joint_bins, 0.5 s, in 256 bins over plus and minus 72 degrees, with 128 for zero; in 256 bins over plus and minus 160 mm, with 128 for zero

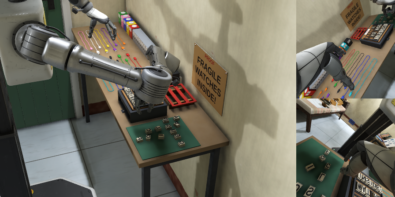R joints 62 40 -74 100 107 -95 -111, 481 -134 95, -3 2 -100, -100 -4 3, 13, tips 15 30 134, 16 72 136, 7 46 76, -11 44 71. L joints 12 106 -32 127 -101 28 -161, 425 359 238, 0 0 -100, -91 42 0, 104, tips 9 10 133, 25 -112 135, 6 -113 135, -11 -113 131. Torso joints 819. Base. Camera 37 -1388 1048, 29 78 -56, 94 -34 0

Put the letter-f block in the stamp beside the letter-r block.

116 142 122 141 117 134 122 31 128 128 128 128 128 128 128 128 131 128 128 128 128 128 128 128 128 128 128 255 128 128 128 128 128 128 128 128 128 128 128 128 129 128 128 128
